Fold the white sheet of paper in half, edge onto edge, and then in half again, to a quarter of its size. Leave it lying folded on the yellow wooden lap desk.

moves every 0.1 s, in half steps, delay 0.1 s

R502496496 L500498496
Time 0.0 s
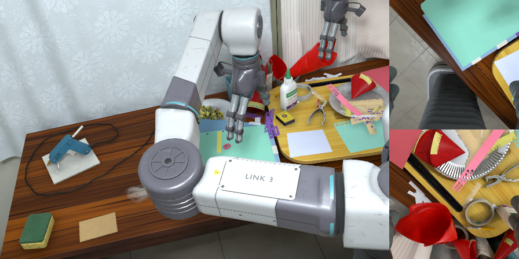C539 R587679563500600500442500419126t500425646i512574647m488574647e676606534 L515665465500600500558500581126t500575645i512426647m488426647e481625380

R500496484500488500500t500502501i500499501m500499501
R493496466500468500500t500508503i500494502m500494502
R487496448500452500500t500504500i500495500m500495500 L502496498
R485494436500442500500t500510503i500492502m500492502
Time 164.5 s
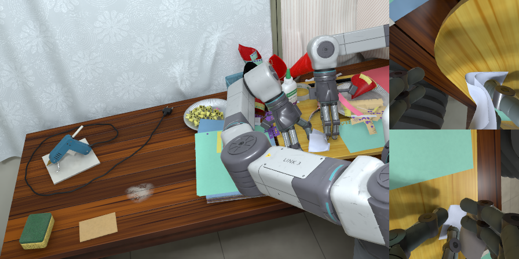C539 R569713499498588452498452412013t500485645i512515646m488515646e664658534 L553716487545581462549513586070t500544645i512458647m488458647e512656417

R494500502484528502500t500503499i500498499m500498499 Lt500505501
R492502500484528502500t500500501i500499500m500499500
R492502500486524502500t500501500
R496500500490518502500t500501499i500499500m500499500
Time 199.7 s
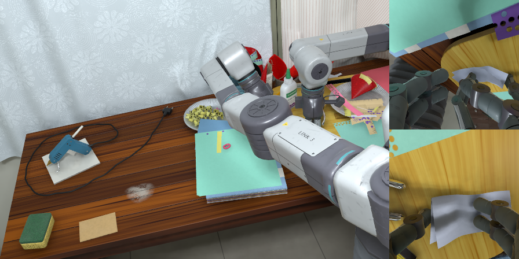C539 R559717504500600501488501401045t500468645i512530646m488530646e647662536 L537704500545581462549513586014t500516646i512485646m488485646e523644429

Rt500503500
Ri500498500m500498500
Rt500503500i500497500m500497500
R502500496498500498500t500504499i500496500m500496500
Rt500504499m500496500
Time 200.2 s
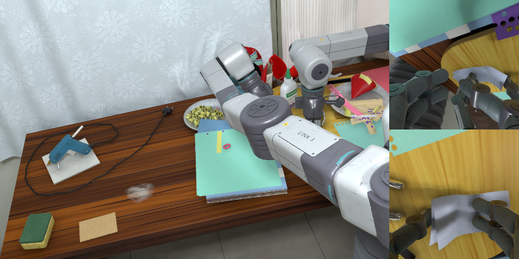C539 R559717504500600501488501401040t500471645i512528646m488528646e647662536 L537704499545581462549513586014t500516646i512485646m488485646e523644429

R502500494498500500500t500504500i500497500m500496500
Rt500503500i500497500
R500500496t500503500i500497500m500497500
Rt500503500i500497500m500497500
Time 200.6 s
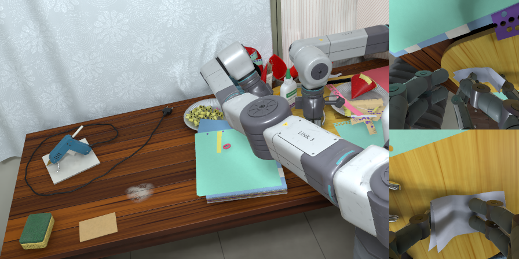C539 R559717503500600499488499401031t500476644i512524646m488524646e647663536 L537704500545581462549513586014t500516646i512485646m488485646e523644429

Ri500497500m500497500
Rt500502500
Rt500501500
Rt500500501
R502498498502500500500t500499501i500500501m500500501
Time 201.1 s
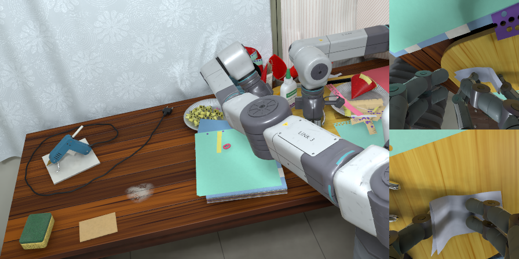C539 R559717503500600499488499401025t500479644i512521645m488521645e647663536 L537704499545581462549513586014t500516646i512485646m488485646e523644429

R502498496512500498500
R500496492522500498500
R500496490530500495500
R500496490536500495500
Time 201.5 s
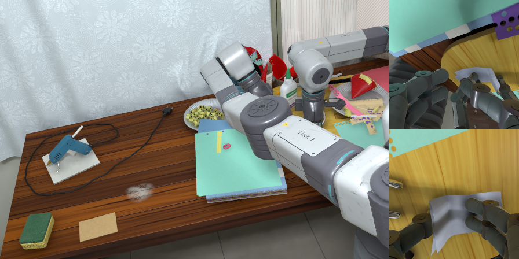C539 R559717503501600509488509401025t500478645i512520646m488520646e644663536 L537704499545581462549513586014t500516646i512485646m488485646e523644429

R500494488538500495500e442502499
R500494488538500495500e436492503
R500494488540500495500e432488501
R498496486538500495500e428484499
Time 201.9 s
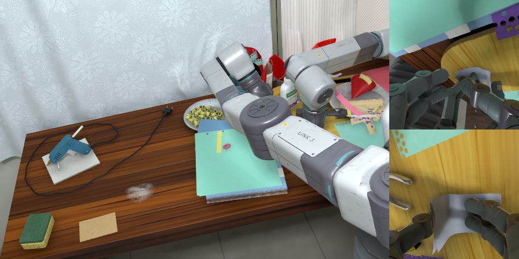C539 R559716501504593536489536407025t500478645i512520646m488520646e633664536 L537704499545581462549513586014t500516646i512485646m488485646e523644429

R498496486536500495500e416458504
R500496488532500495500e404430508
R500494490528500497500i500501501m500501501e408422502
R500496492524500498500e420434494
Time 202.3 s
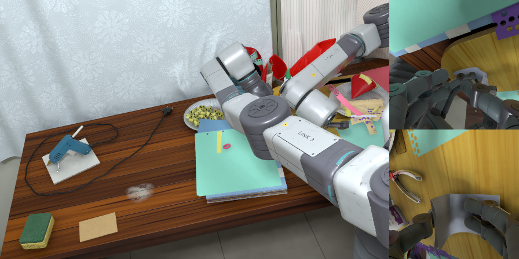C539 R558715500507581558490559420024t500478645i512520646m488519646e615655537 L537704499545581462549513586014t500516646i512485646m488485646e523644429

R500496496514502498500e452460491
R502498498t500501500
hold
hold
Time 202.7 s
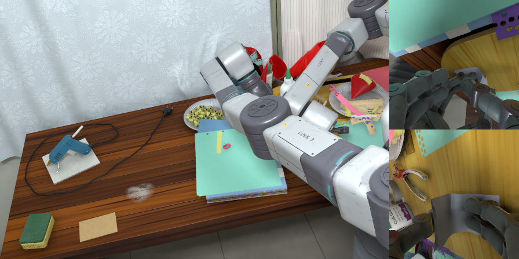C539 R558715499508575565490566425024t500478645i512520647m488520647e604646536 L537704499545581462549513586014t500516646i512485646m488485646e524644429

hold
R500498492512498498500e458472487
R500496488524498496500e417444472
R498494486530500495500e399432454
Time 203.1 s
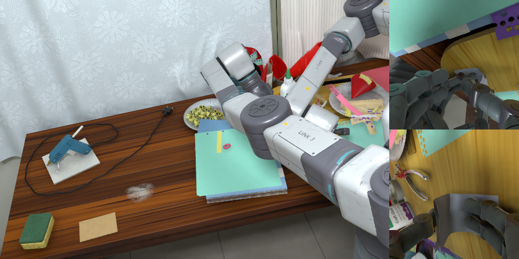C539 R558714499508572569492570429023t500479645i512519646m488519646e601643535 L537704500545581462549513586014t500516646i512485646m488485646e524644429

R498494488530500497500t500502500i500499500m500499500e405438444
R500496492520500498500t500505499i500498499m500498499e435456457
Rt500506498i500497499m500497499e472478479
R502500498i500497499m500497499
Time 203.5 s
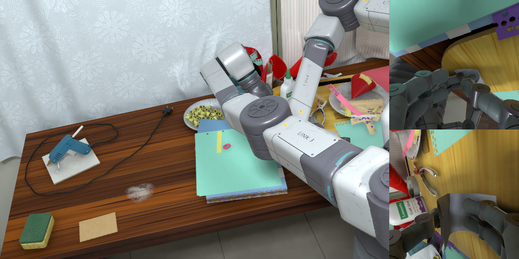C539 R558713497510559580493581442018t500482645i512516646m488516646e583631525 L537704499545581462549513586014t500516646i512485646m488485646e524644429

R500500496t500503499
R500502494
hold
Rt500501500
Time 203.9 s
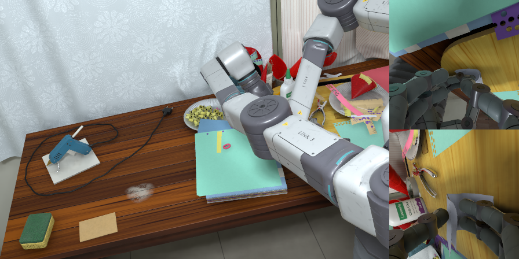C539 R558714497510559580493581442011t500485643i512513645m488513645e582630524 L537704500545581462549513586014t500516646i512485646m488485646e524644429

Ri500500501m500500501
hold
Rt500501500
hold
R500500496504500500500t500502500i500499500m500499500
R500500494506500502500
R500500494506500500500t500502500i500499500
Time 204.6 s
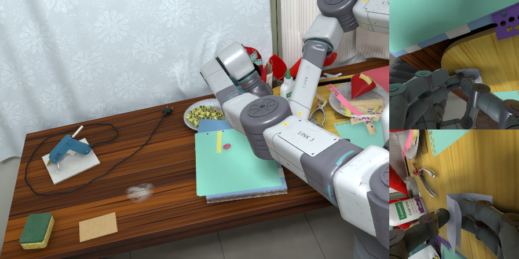C539 R558714497510558581494581442008t500487644i512512645m488512645e581631524 L537704499545581462549513586014t500516646i512485646m488485646e524644429

R500500496t500502500m500499500
R500500496502500500500
Rt500502500i500499500
hold
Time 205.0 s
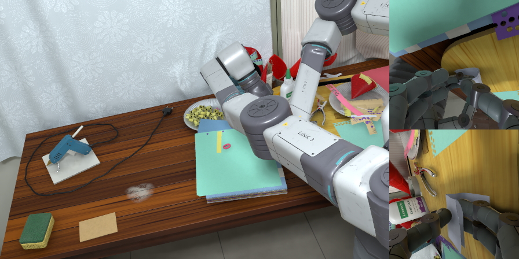C539 R558715496510556582493583444004t500488644i512510645m488509645e580632522 L537704499545581462549513586014t500516646i512485646m488485646e524644429

hold
R500498500
R500496502496500500500t500498500i500503501m500503501
R502494506492500502500t500494502i500507502m500507502
R502494508488502502500
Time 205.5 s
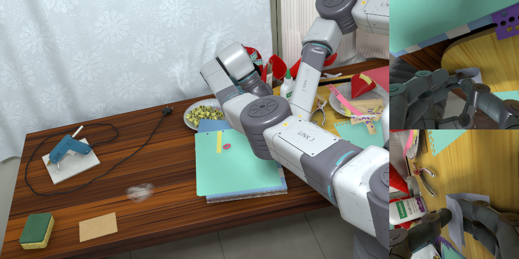C539 R558715497510558581493582442005t500488644i512510645m488510645e580631523 L537704499545581462549513586014t500516646i512485646m488485646e524644429

R502494508484500502500t500492501i500510501m500510501
R502496508480500502500t500497500i500506501m500506501
R502498510476500502500t500494500i500511500m500511500e545478535
R502500510472500503500t500498500i500507500m500508500
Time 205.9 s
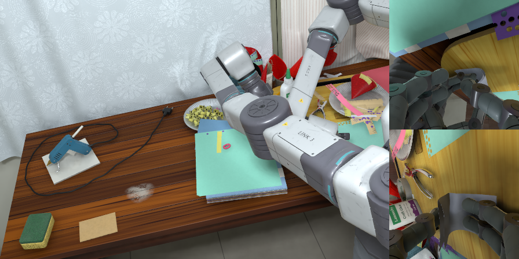C539 R558714499509568572492573432020t500481645i512518647m488518646e587628529 L537704499545581462549513586014t500516646i512485646m488485646e524644429

R502500510468500503500t500495500i500511500m500511500
R502498512464500505500m500510501
R504500512464500505500t500497500i500509501
R502502510464500505500i500507501m500507501
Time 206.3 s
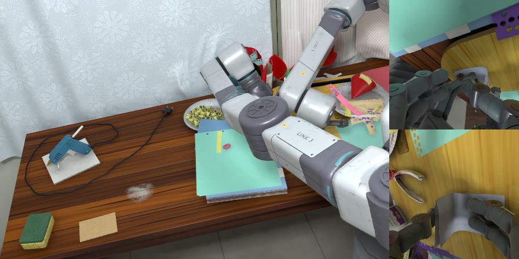C539 R559714501506584553490554416032t500476646i512525646m488525646e602624538 L537704500545581462549513586014t500516646i512485646m488485646e523644429

R502504508464500505500m500506501
R502506506464500505500t500503499i500501500m500502500
R502506506468500503500t500506498i500497500m500497500
R502504506472500503500t500501500i500502501m500501501
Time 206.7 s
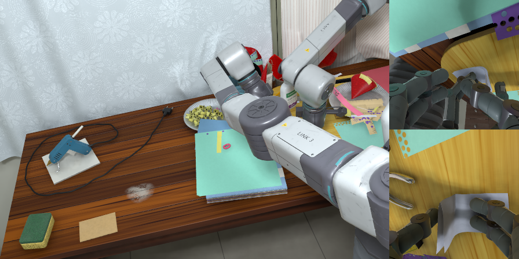C539 R559716503503596529488529405032t500477645i512526645m488526645e620625544 L537704499545581462549513586014t500516646i512485646m488485646e523645429

R502502504484500502500t500502500i500499501m500499501
Rt500496501i500499501m500499501
hold
hold
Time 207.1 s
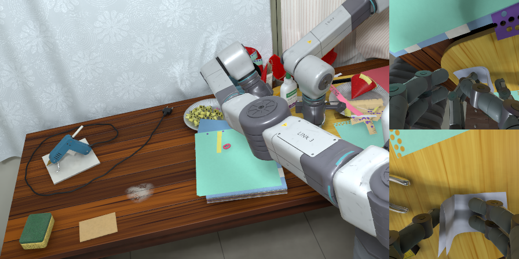C539 R559716503502598519488519403030t500477645i512524646m488524646e628626545 L537704499545581462549513586014t500516646i512485646m488485646e523645428

R502502500492500500500t500500501i500498500m500498500
R502506500482500500500t500504500e524504502
R502506500480500502500t500502500
R502504498482500502500t500503499i500499500m500499500
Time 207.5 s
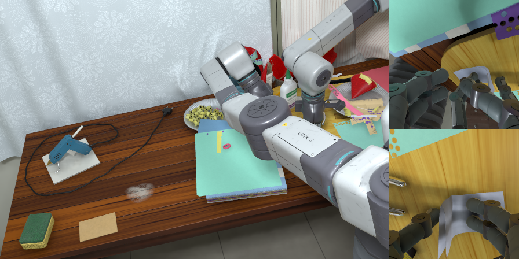C539 R559717503501599510488510401027t500478646i512522646m488522646e631626545 L537704500545581462549513586014t500516646i512485646m488485646e523644429

R502504498486500500500t500505498i500496499m500496499
R502504498490500500500t500503500i500497501m500497501
R502502496t500501500i500500501m500500501
R502500496t500503499i500498500m500498500
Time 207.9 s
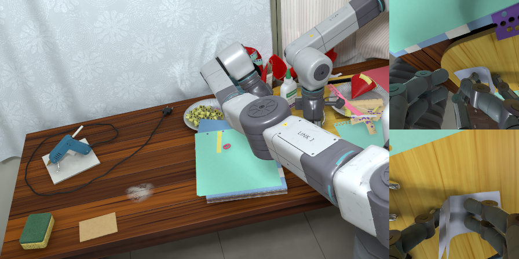C539 R559717503500600500488500401020t500481645i512519646m488519646e636627545 L537704499545581462549513586014t500516646i512485646m488485646e523644429

Rt500499501i500501501m500501501
R502502496500500498500t500502500i500499500m500499500
Rt500499501i500500501m500500501
Rt500502499m500499500
Rt500505499i500497500m500497500
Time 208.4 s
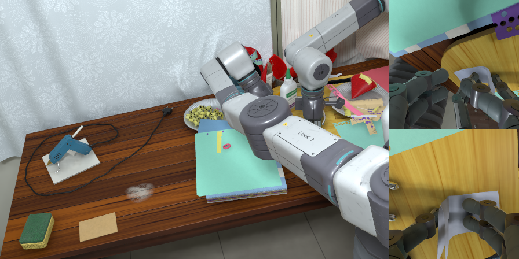C539 R559717503500600500488500401019t500482645i512518646m488518646e636628545 L537704499545581462549513586014t500516646i512485646m488485646e523644429

Rt500499501i500500501m500500501
Rt500498501
Rt500497501m500501501
R502502498
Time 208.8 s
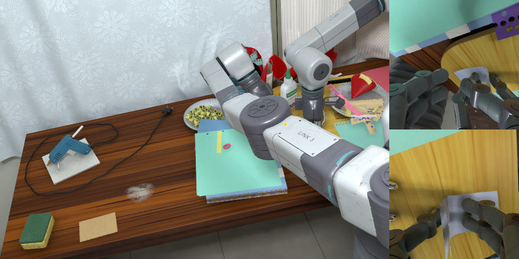C539 R559717502500600500488500401017t500483645i512517646m488517646e636628545 L537704499545581462549513586014t500516646i512485646m488485646e523644429

Rm500502501
Rt500499500m500501500
R502502496506500500500t500503499i500498500m500498500
R502500494510500500500
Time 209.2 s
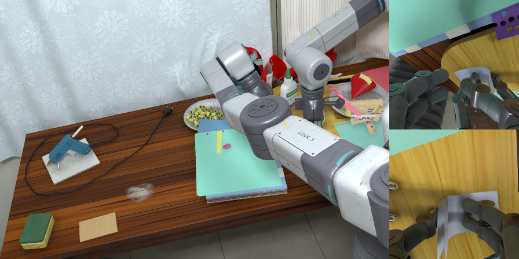C539 R559717502500600500488500401018t500482645i512517646m488516646e636628545 L537704499545581462549513586014t500516646i512485646m488485646e523644429

R502500492512500498500t500503499
R500500492514500496500
R502500492518500496500t500503500i500499500
R502498492520500498500m500499500
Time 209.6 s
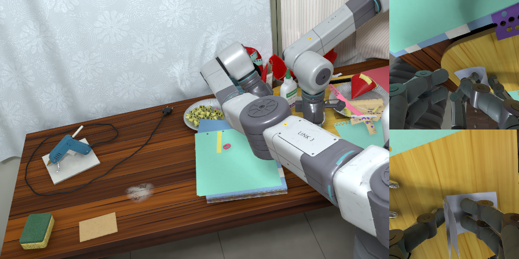C539 R559717502501600509488509401014t500483645i512515646m488515646e632627545 L537704500545581462549513586014t500516646i512485646m488485646e523644429

R502498494522500498500i500499500
R500498494522500498500t500503499m500498499
R500498494516500498500i500498500m500499500
Rt500501500i500499500
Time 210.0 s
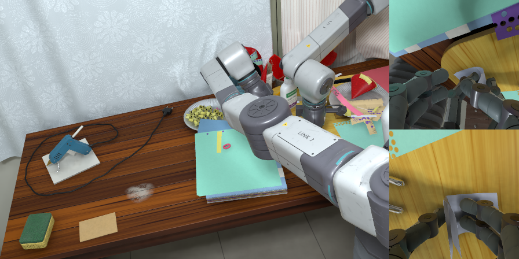C539 R558716501502597523488523403012t500485645i512514646m488513646e625626544 L537704499545581462549513586014t500516646i512485646m488485646e523644429

hold
hold
hold
R500500494512500498500
R500500492524500496500e444492489
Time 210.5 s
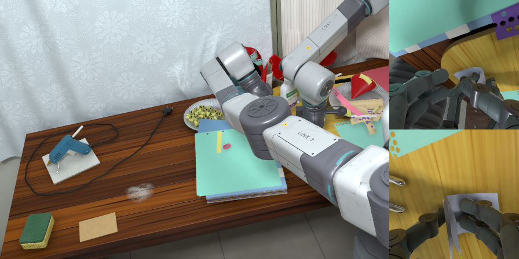C539 R559716501503597524488525404011t500485645i512514646m488513646e623626544 L537704500545581462549513586014t500516646i512485646m488485646e523644429

R500498490528498495500
R500498490528500497500t500501500
R500498490528500497500
R500496492528500495500
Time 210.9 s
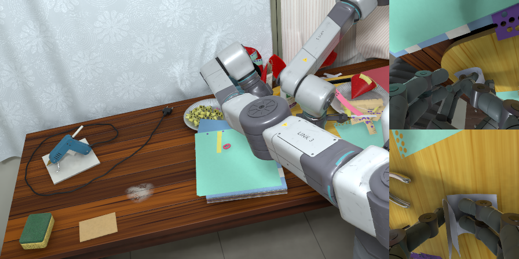C539 R558716500505591542489542410011t500485646i512513646m488513646e610624541 L537704499545581462549513586014t500516646i512485646m488485646e523644429

R500498492528500495500
R500498492524500498500
R500498494514500500500
hold
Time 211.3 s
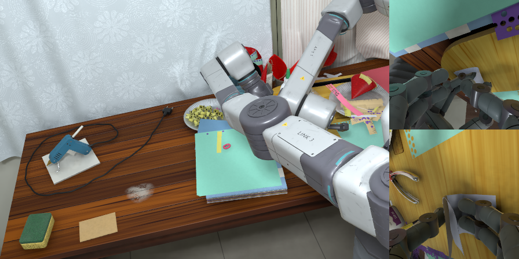C539 R558716499507581558490559420011t500485646i512513646m488512646e598626536 L537704499545581462549513586014t500516646i512485646m488485646e523644429

R502498498
hold
hold
hold
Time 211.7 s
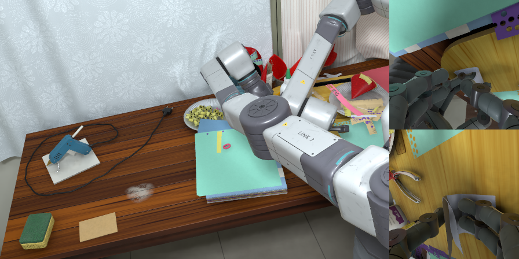C539 R558716499507580560490560421011t500485646i512513646m488512646e597626535 L537704500545581462549513586014t500516646i512485646m488485646e523644429

R500500498
R502500502
R502500506
R502498510
R502498512502500498500
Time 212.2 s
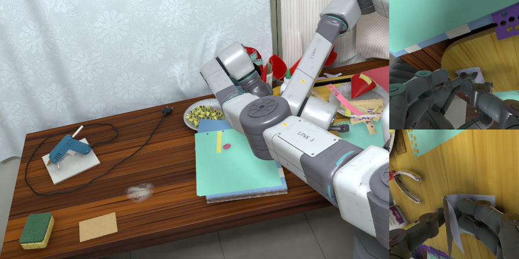C539 R559716500507580560490560421010t500485646i512512646m488512646e598626536 L537704499545581462549513586014t500516646i512485646m488485646e523644429

R502500512
R500498512
R500498512
R502498510
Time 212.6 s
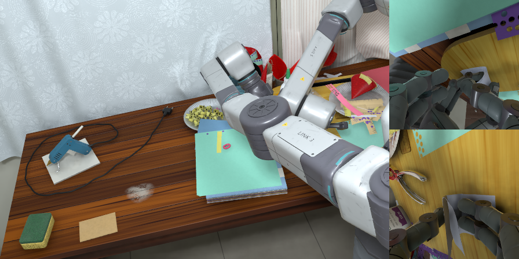C539 R559716503508580560491560421010t500485646i512513646m488512646e599625536 L537704499545581462549513586014t500516646i512485646m488485646e523644429

hold
hold
hold
R500498496508500500500
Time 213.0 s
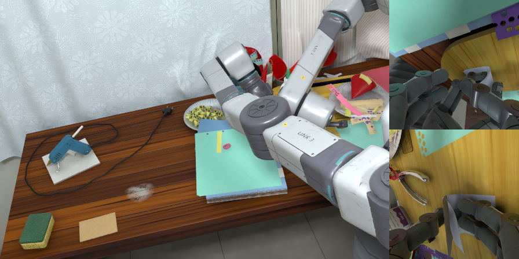C539 R559716504508580560491560421010t500485646i512513646m488512646e601625537 L537704499545581462549513586014t500516646i512485646m488485646e523644429

R500498494516500500500
R498496492520500498500
R498496492522500498500e451504471
R500496492524500498500
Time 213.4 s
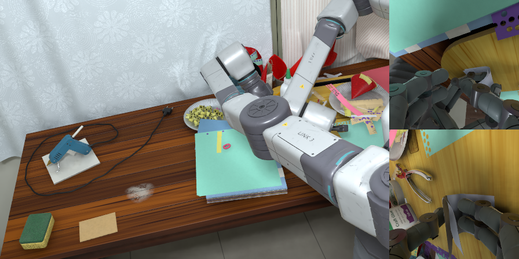C539 R559715503509572568492569428010t500485646i512512646m488512646e595626534 L537704499545581462549513586014t500516646i512485646m488485646e523644429

R500496492524500498500
R500496492526500497500i500501501
R500496492524500498500
R500496494514500498500
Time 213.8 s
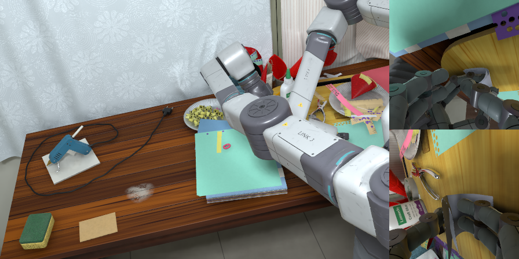C539 R559714502510559580493580441009t500485646i512512646m488511646e586628528 L537704499545581462549513586014t500516646i512485646m488485646e523644429

R500498496506500500500t500501500
Rm500501501
hold
R500498500498500500500i500501500
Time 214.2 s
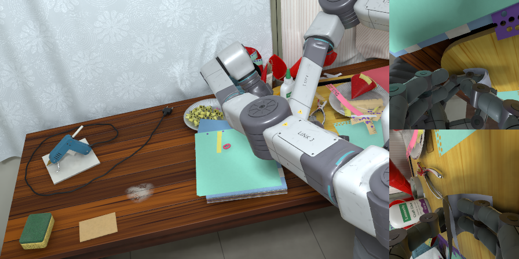C539 R559714502510556582493583444009t500486646i512512646m488512646e582629525 L537704499545581462549513586014t500516646i512485646m488485646e524644429

R500502504486500502500
R502504508474500503500t500501499
R502504508466500505500m500501500
R502504508464500505500t500501500i500501501
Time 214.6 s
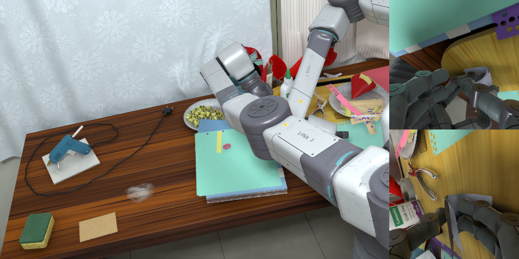C539 R559715503509566574492575434008t500486645i512511646m488511646e587627529 L537704499545581462549513586014t500516646i512485646m488485646e524644429

R502502508464500505500
R502500508466500503500
R502498508466500505500
R502498506466500505500
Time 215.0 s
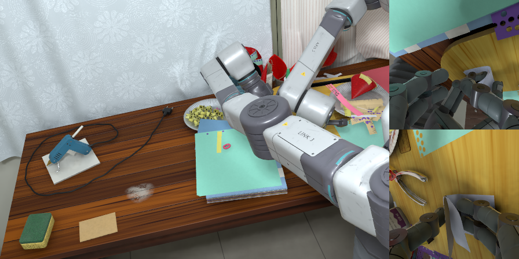C539 R559716504507584555490555417009t500485646i512511646m488511646e603624538 L537704500545581462549513586014t500516646i512485646m488485646e523644429

R500500506464500505500
R500500506464500505500
R502500506470500505500
R500498506474500505500e552500509
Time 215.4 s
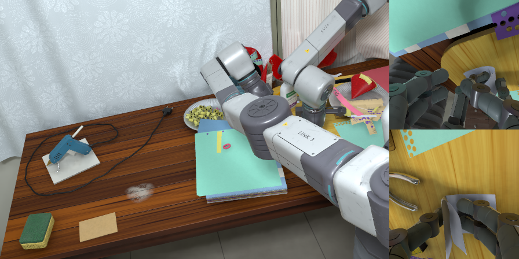C539 R559717505504595531489532406009t500485646i512511646m488512646e620624543 L537704500545581462549513586014t500516646i512485646m488485646e523644429

R500496504482500502500
R500494502492500500500
R500492502
R502492504m500499500
